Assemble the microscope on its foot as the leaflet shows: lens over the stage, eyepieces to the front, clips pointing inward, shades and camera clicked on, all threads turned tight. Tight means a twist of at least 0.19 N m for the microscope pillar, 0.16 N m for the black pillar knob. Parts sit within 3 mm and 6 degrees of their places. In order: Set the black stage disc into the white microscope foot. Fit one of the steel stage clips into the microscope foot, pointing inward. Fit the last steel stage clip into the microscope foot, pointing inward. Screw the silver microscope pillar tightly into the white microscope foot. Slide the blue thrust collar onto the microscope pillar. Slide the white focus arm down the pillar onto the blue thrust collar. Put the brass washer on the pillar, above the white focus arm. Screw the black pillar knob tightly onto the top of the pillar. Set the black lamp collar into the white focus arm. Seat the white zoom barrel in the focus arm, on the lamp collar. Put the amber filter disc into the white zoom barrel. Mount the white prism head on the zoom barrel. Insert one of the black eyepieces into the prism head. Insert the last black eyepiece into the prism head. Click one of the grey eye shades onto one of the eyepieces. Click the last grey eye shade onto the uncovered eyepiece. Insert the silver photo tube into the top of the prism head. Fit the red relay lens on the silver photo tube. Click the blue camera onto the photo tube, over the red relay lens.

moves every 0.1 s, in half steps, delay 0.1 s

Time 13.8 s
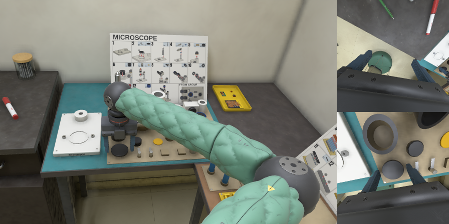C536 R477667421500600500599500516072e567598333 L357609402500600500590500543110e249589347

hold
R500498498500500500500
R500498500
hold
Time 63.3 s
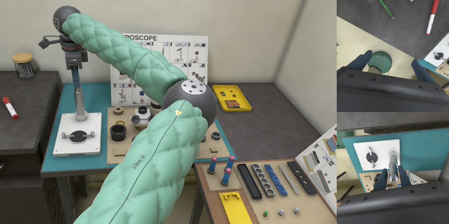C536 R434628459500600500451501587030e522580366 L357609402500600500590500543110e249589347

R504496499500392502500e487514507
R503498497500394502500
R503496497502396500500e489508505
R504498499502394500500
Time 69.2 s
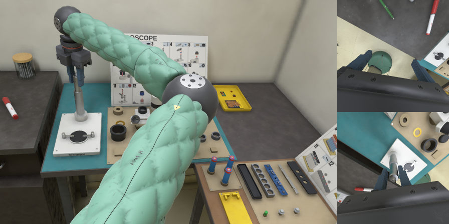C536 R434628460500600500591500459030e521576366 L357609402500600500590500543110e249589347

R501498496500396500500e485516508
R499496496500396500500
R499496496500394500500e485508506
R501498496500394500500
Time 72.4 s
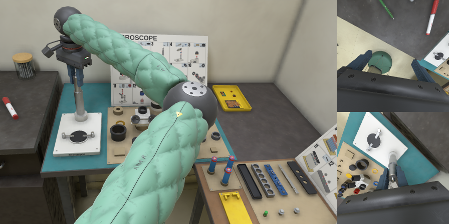C536 R435628459500600500424500565021e522580366 L357609402500600500590500543110e249589347

R499496496500606500500e485504506
R499496496500604500500
R499496496500602500500e482504509
R499496496500604500500
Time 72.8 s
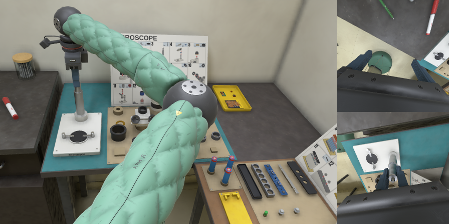C536 R434628459500600500495500600021e522580366 L357609402500600500590500543110e249589347

R499496496500604500500e482502509
R499496496500606500500
R499496496500606500500e482502509
R499496496500604500500
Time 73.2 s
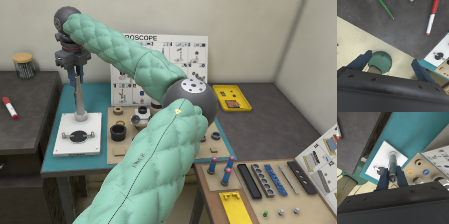C536 R434628459500600500568500573021e521578366 L357609402500600500590500543110e249589347

R500496498500606500500e480498509
R500496498500604500500
R500496498500604500500
R500496498500606500500e482502509
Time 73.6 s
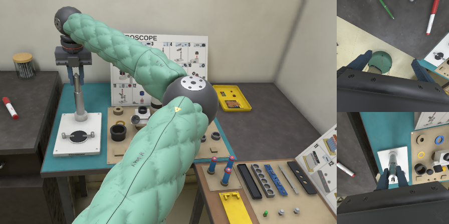C536 R435628460500600500599500512021e521577366 L357609401500600500590500543110e249589347

R500496498500604500500
R500496498500606500500e482500509
R500496498500606500500
R500496498500606500500e482500509
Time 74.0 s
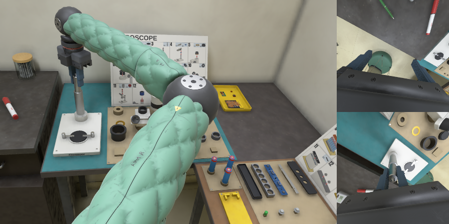C536 R435628460500600500577500436021e521576366 L357609402500600500590500543110e249589347

R500496498500606500500
R500496498500606500500e482500509
R501496498500598500500
R500496498500560500500
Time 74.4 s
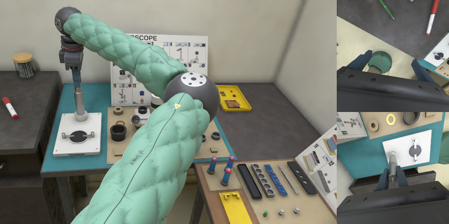C536 R435628459500600500498500400021e522574366 L357609402500600500590500543110e249589347

hold
R500496500500504500500
R500496500500500500500
R500496500500498500510
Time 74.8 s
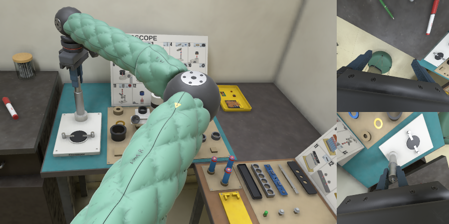C536 R435628459500600500480500402021e522574366 L357609402500600500590500543110e249589347

R500496500500498500509
hold
hold
R503496495500492500500
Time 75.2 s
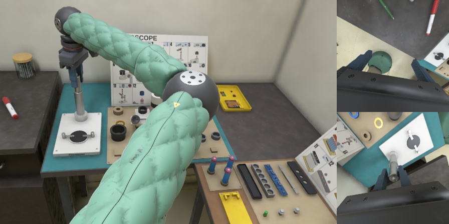C536 R435628460500600500480500402030e521574366 L357609402500600500590500543110e249589347

R503496495500456500500e485510508
R501498498500416500500
R500498500500396500500e480514511
R500498498500394500500
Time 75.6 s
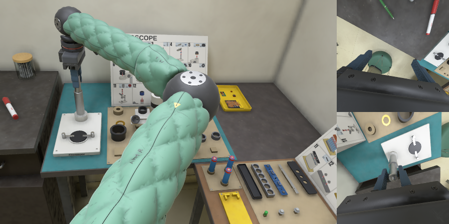C536 R435628459500600500513500401030e521575366 L357609401500600500590500543110e249589347

R500496498500394500500
R500498498500396500500e482518511
R500498498500396500500
R499496496500394500500e483512508
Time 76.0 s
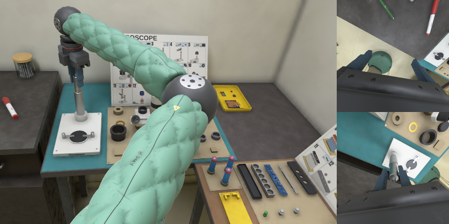C536 R434628460500600500587500450030e521577366 L357609402500600500590500543110e249589347

R501498496500396500500
R501496496500394500500e485514508
R501498496500394500500
R501496498500398500500e485514508
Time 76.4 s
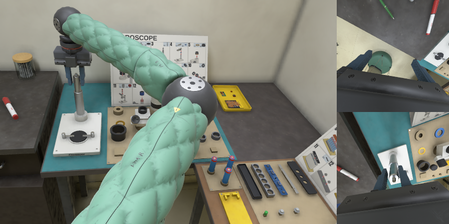C536 R434628459500600500596500528030e521578366 L357609402500600500590500543110e249589347

R501496496500396500500
R501496496500394500500e485514508
R503498495500396500500
R503498497500394500500e485512508
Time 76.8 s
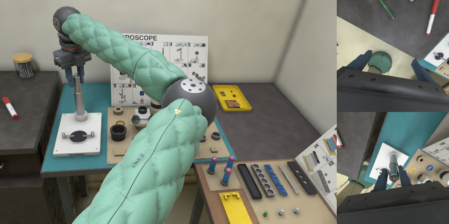C536 R434628459500600500547500588030e521579366 L357609402500600500590500543110e249589347

R503498495500396500500
R501496496500392500500e483508508
R503498497500394500500
R503496497500394500500
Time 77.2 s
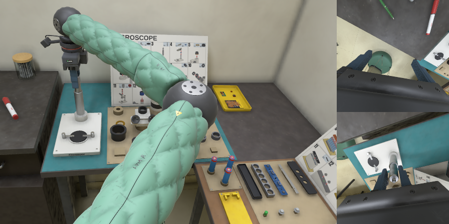C536 R434628459500600500469500595030e522580366 L357609402500600500590500543110e249589347

R503496497500394500500e485512508
R503496497500394500500
R503496497500396502500e487512507
R504498499500396502500
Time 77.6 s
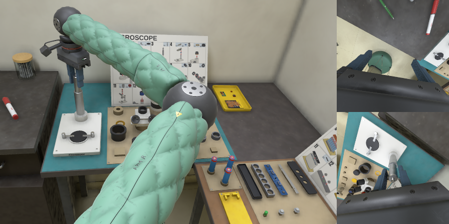C536 R434628459500600500410500543030e522581366 L357609402500600500590500543110e249589347

R504496499502396500500e485510508
R504498499502402500500
R502496500500440500500
R501498498500478500500
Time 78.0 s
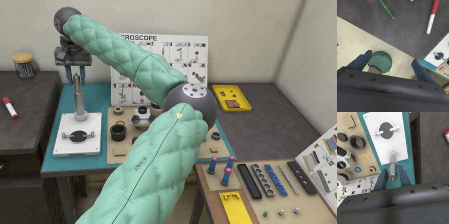C536 R435628459500600500403500477030e522582366 L357609402500600500590500543110e249589347

hold
R503496497500500500470
R503496497
hold
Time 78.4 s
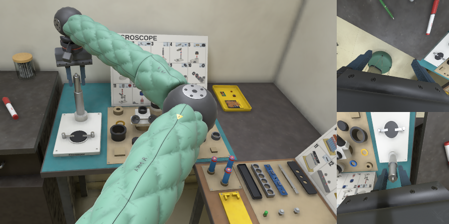C536 R435628459500600500405500467030e522582366 L357609402500600500590500543110e249589347

hold
R501498498500508500500e485500506
R501498498500544500500e485500506
R501498496500584500500
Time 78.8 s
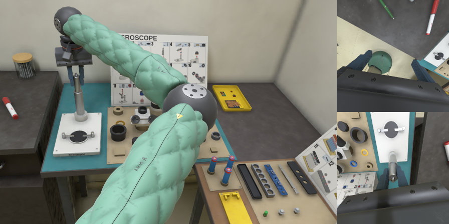C536 R435628459500600500405500470022e522581366 L357609402500600500590500543110e249589347

R501498496500600500500e483504508
R501498496500604500500
R499498496500604500500
R499498496500602500500e485504506
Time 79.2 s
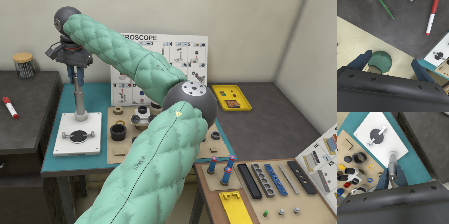C536 R435628459500600500408500539022e522581366 L357609402500600500590500543110e249589347

R499498496500602500500
R499498496500602500500
R499498496500602500500e483506508
R499498496500604500500
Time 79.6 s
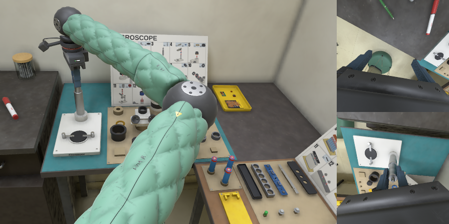C536 R434628459500600500472500596022e522580366 L357609402500600500590500543110e249589347

R499498496500602500500e485502506
R497498497500602500500
R497498497500602500500e482506509
R497498497500602500500
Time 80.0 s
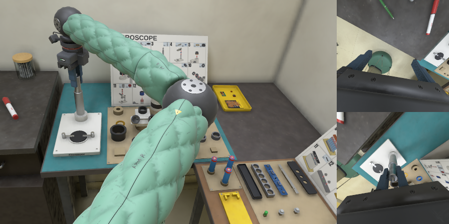C536 R434628459500600500548500588022e521579366 L357609402500600500590500543110e249589347

R500498498500602500500e482502509
R500498498500602500500
R500498498500604500500e482500509
R500498498500602500500
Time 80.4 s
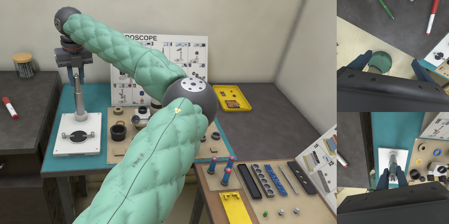C536 R435628460500600500596500528022e521577366 L357609401500600500590500543110e249589347

R500498498500602500500
R500498498500602500500e482500509
R500498498500602500500
R500498498500602500500
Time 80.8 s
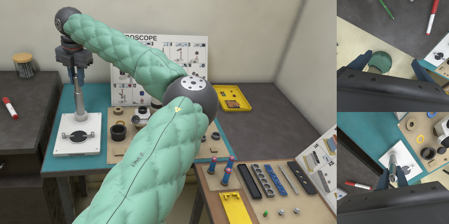C536 R435628460500600500587500451022e521576366 L357609402500600500590500543110e249589347

R500498498500602500500e483506508
R500498498500596500510
R500498498500562500505
hold
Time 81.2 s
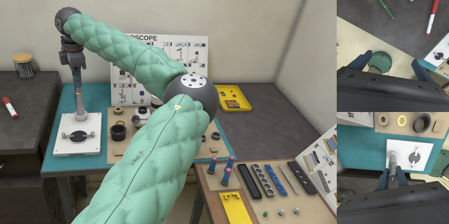C536 R435628459500600500539500408022e522576366 L357609402500600500590500543110e249589347

hold
R501496498
hold
R503496497500500500474
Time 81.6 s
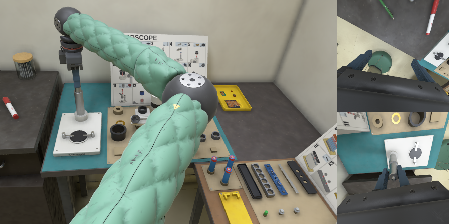C536 R434629460500600500530500405027e521576366 L357609402500600500590500543110e249589347

hold
hold
hold
R502496500500504500500
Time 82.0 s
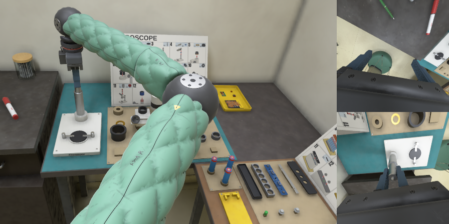C536 R435629459500600500530500405021e521576366 L357609401500600500590500543110e249589347

R502496500500518500500e485502506
R502496500500532500500
R502496500500526500500
hold
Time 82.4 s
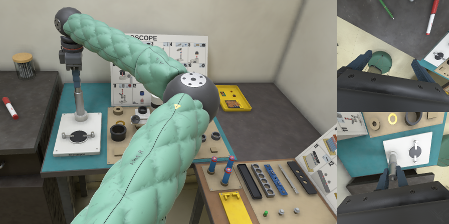C536 R435629459500600500517500401021e521575366 L357609402500600500590500543110e249589347

hold
R502496500500522500500
R502496500500540500500
R502496500500546500500e482500509
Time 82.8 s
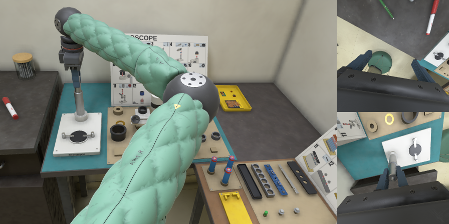C536 R435629459500600500509500400022e521575366 L357609402500600500590500543110e249589347

R502496500500544500500
R500496500500530500500
R500496500
hold
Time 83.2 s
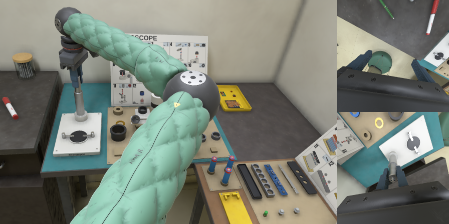C536 R435629459500600500481500402022e521574366 L357609402500600500590500543110e249589347

hold
R500496500500502500510
hold
hold
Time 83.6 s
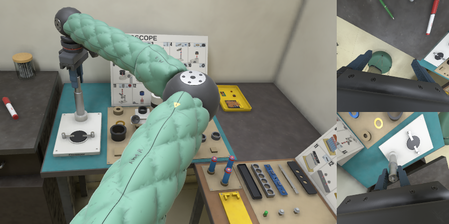C536 R435629460500600500481500402032e521574366 L357609402500600500590500543110e249589347

hold
R503496495
hold
hold
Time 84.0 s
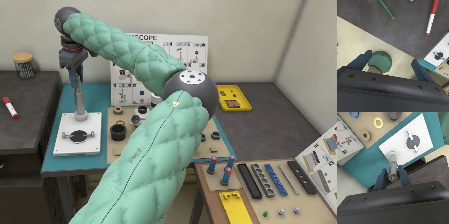C536 R435629459500600500481500402032e521574366 L357609402500600500590500543110e249589347

hold
R501484498
R501466498
R503442497500496500500
R506426499500490500500
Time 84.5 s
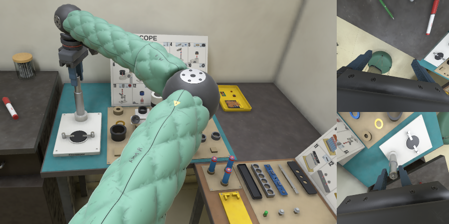C536 R435624459500600500481500402032e521571365 L357609402500600500590500543110e249589347

R513432501500480502500e486478501
R519446504500470500500
R522468505500464500500
R522482505500462500521
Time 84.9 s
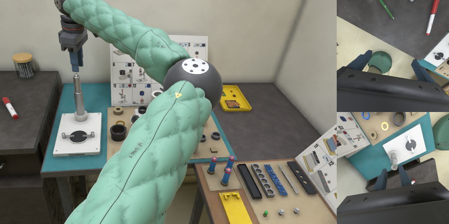C536 R437612460500600500495500400032e521566365 L357609401500600500590500543110e249589347

R524494505500462500500
R524498505500462500500
R524502505500462500500
R521506503500462500500e495512503
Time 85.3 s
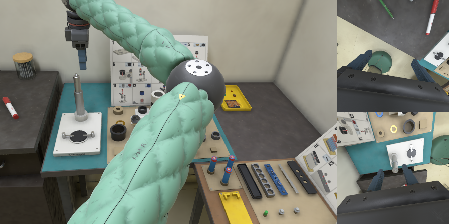C536 R442610462500600500528500404053e523568364 L357609402500600500590500543110e249589347

R521508503500462500500
R522508505502464500500
R522512505500464500500
R521512503500462500500
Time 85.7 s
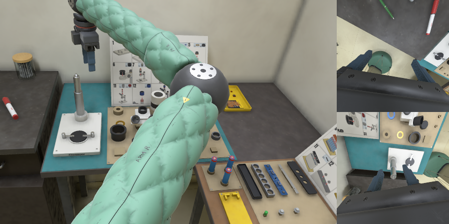C536 R446612463500600500551500414053e525569363 L357609402500600500590500543110e249589347

R521510503500462500500
R521508503500462502500e493512506
R522510505500464502500
R524510505500464500500
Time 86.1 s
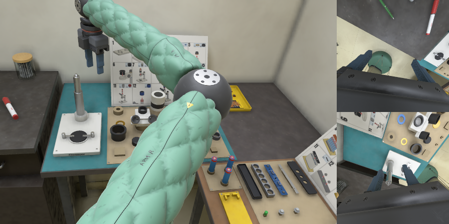C536 R451616465500600500576500435053e527571362 L357609402500600500590500543110e249589347

R521512503500462500500
R521512503500462500500
R522510505500464500500
R522508505502464500500
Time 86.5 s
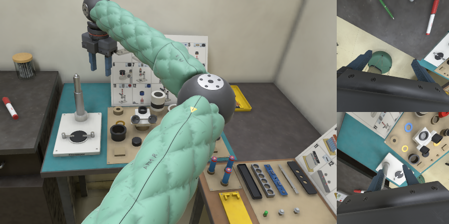C536 R456619466500600500591500459053e529574362 L357609402500600500590500543110e249589347

R522510505502462500500e491512506
R523512503500462500500
R523510503500464500500
R522510505500464500500
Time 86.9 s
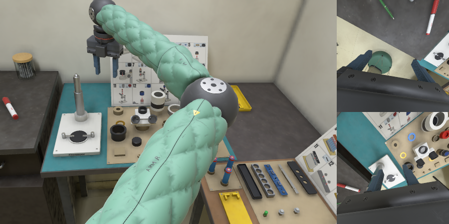C536 R460622468500600500599500487053e531576361 L357609402500600500590500543110e249589347

R520510505500462500500
R521512503500462500500
R521512503500464500500e488512509
R522510505500462500500
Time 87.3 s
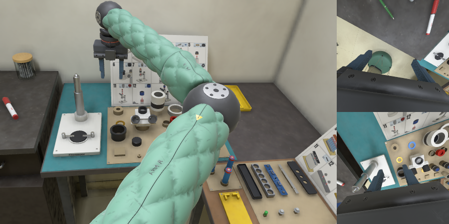C536 R464624469500600500599500512053e532578361 L357609402500600500590500543110e249589347

R522508505502462500500
R524510505500462500500
R521510503500464500500
R521512503500464500500
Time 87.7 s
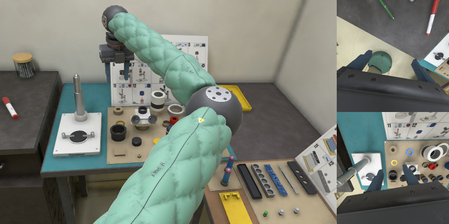C536 R469627471500600500590500544053e533580360 L357609402500600500590500543110e249589347

R521512503500464500500e486512510
R524512505500462500500
R522510505500462500500
R521510503500462500500
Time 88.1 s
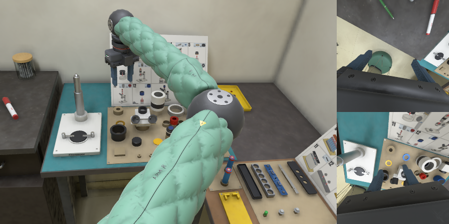C536 R474631472500600500574500567053e534581360 L357609402500600500590500543110e249589347

R521510503500462500500
R522510505500464502500
R522510505502464501500e486512512
R521512503502464500500e489510507
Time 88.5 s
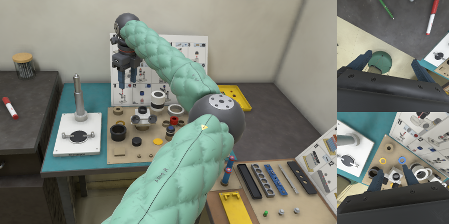C536 R478634473500600500552501586053e536583359 L357609402500600500590500543110e249589347

R521512503500462500500e484512510
R522516505500462500500
R522520505500464500500
R522522505500464500500
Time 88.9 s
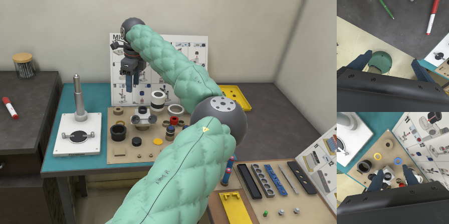C536 R483638475500600500525500597053e536585359 L357609402500600500590500543110e249589347

R521530503502464500500
R521538503502462500500
R521550503500464500500
R519564504500468500500e481534513
